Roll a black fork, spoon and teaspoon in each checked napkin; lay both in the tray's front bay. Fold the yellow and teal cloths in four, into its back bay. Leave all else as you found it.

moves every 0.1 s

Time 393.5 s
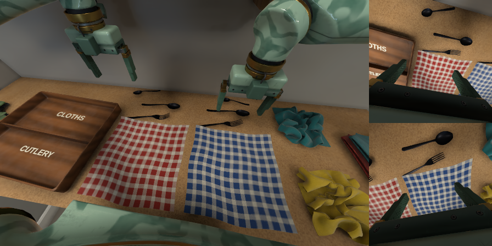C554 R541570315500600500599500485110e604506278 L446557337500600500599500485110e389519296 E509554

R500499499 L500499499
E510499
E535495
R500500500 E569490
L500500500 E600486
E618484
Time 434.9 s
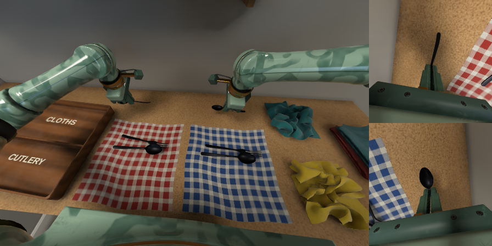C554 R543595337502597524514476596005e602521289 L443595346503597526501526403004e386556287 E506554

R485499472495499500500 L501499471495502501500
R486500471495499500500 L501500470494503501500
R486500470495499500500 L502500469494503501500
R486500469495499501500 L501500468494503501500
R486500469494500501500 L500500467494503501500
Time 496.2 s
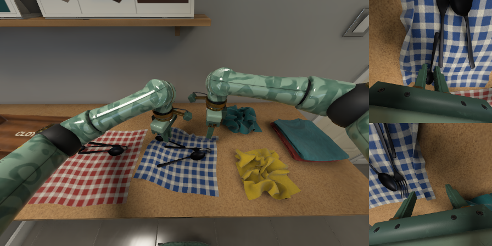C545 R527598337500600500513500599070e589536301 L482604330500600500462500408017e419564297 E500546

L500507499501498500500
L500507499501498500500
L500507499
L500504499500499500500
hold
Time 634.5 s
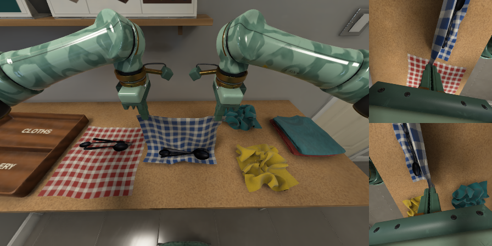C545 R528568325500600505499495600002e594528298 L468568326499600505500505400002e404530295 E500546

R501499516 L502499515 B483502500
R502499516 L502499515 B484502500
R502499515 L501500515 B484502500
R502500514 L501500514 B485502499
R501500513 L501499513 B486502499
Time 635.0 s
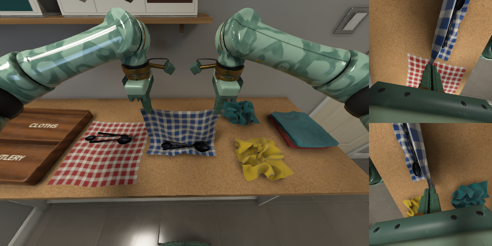C545 R528568334500600505499495600002e592529299 L469568334499600505500505400002e408530297 E500546

R501499512 L502499512 B488502500
R501499511 L502500511 B488502500
R501499510 L501500510 B489501500
R501499508 L501499508 B491501500
R501499507 L501499507 B492501500
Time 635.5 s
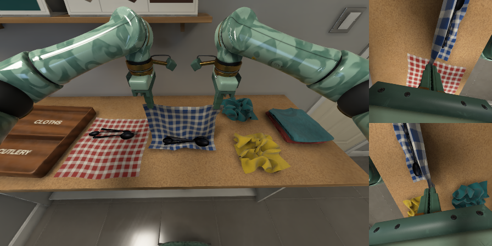C545 R529568340500600505499495600002e589530301 L470568340499600505500505400002e411531299 E500546

R501500507 L501500506 B493501500
R500500505 L500499504500499499500 B495501500
R501499503 L500498502 B497501500
L500500502
hold
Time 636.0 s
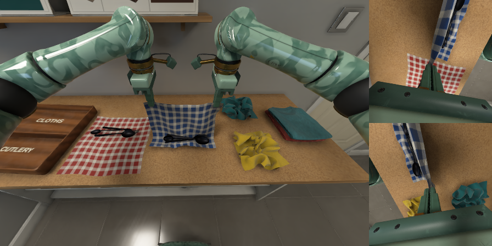C545 R529568342500600505499495600002e589530301 L470568342500600505501505400002e412531299 E500546

hold
hold
hold
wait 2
R500498491501500500500 L499498490501500500500
R499496483502500500500 L498497481502500500500
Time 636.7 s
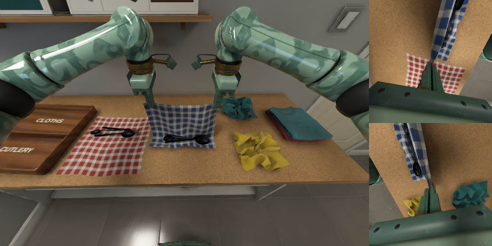C545 R529568340500600506499494600002e589530300 L470568340500600506501506400002e411531299 E500546

R499496477503500500500 L498496475503500500500
R498498475503500500500 L499498474503500500500
R499501473503500501500 L499502473503500500500
R499504471504500501500 L499505471504500501500
R499507469504500500500 L499507470504500501500
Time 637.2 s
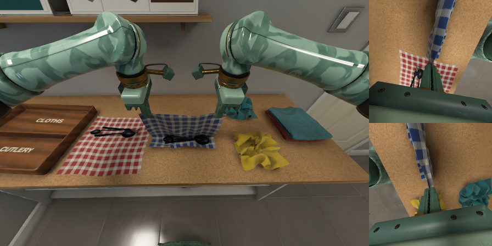C545 R529569326499599514499486599002e596529297 L470569326500599514501514401002e404530295 E500546

R499509469504500500500 L500509469504500500500
R499512470504500500500 L499512470504500500500e490507495
R499515471504500500500 L499515471504500500500
R500518472503500500500e505510498 L499518472503500500500
R500521472503500500500e503513499 L499521473503500500500
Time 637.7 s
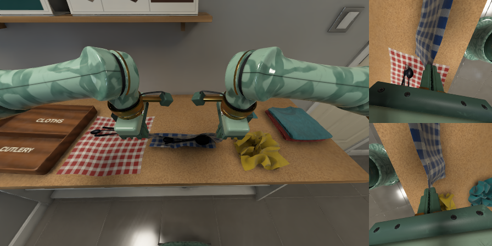C545 R528575313499598521499479598002e601531295 L469575312500598521501521402002e399533293 E500546

R500524475503500500500 L500524476503500500500
R499525478503500500500 L500525478503500500500
R500526480503500500500 L500527480503500500500
R500527482 L500528482
R500528486502500500500 L500528486502500500500
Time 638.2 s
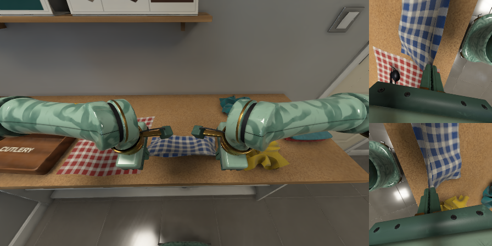C545 R528590301499597526499474597002e601539295 L469590300500597526501526403002e397541292 E500546

R500528490 L500528491502500500500
R500527494501500500500 L500527495e500526496
R500526498 L500526498e500526495
R500524501 L500524500e499524494
R500522502 L499522501
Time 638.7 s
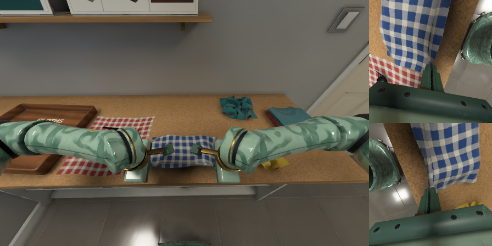C545 R528604299500596527499473596002e601550294 L469604299500596527501527404002e397553290 E500546

R500513501 L499513501
hold
hold
hold
hold
hold
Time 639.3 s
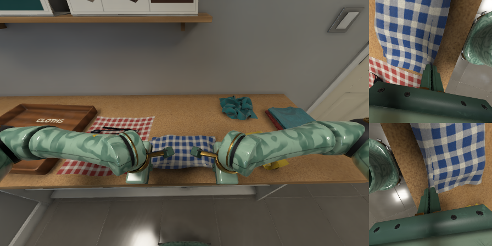C545 R528607300499596527499473596002e601553293 L469607299500596527501527404002e397556289 E500546

R500500499500500500512 L500500499500500500512
hold
hold
hold
R500499500
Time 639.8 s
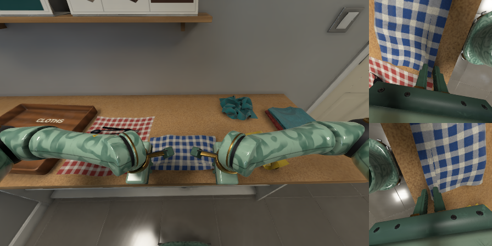C545 R528607300499596527499473596014e601554293 L469607299500596527501527404014e397556289 E500546

hold
hold
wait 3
R500502491496500500500e499505499 L501501492496501500500
R499504483491500499500 L501503484491501501500
R499503480488500499500 L501502480488500501500
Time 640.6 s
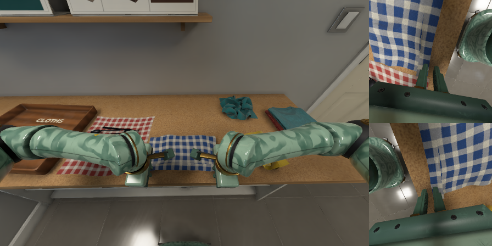C545 R528608295500598519499481598014e600554293 L469608295499598519500519402014e397556289 E500546

R500498482488500500508 L500499482488500500508
R500488488490500500500 L500488488490500500500
R501477495494500500507 L500477495493500500507
R501472503496500500500 L501472503
R501473509 L500473509498500500500
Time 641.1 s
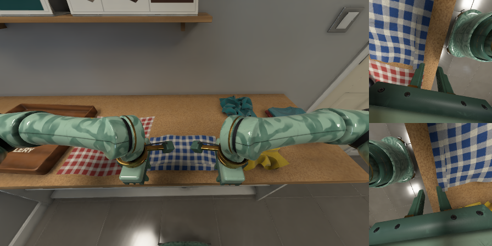C545 R529599292500600506499494600029e601547294 L470599292500600507500507400029e398549291 E500546

R502479515498500500500 L500478515498500500500
R502485520499500500504 L500484520498500500504
R502489525499500500500 L500488525
R502490529499500500500 L500491528499500500500e502499502
R502492531499500500500 L499493530499499500500e504502502
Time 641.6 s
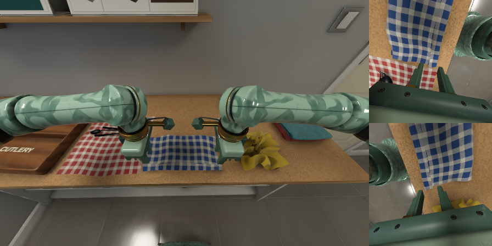C545 R530591305500600503499497600033e602541295 L469592304500600503500503400033e398543292 E500546

R502494531499500500503 L499494531499500500503
R502497529499500500500 L499496529499500500500
R502500526499500500500e495507503 L499500527499500500500
R502504524 L500505524
R502508522500500500500 L500508521500500500500
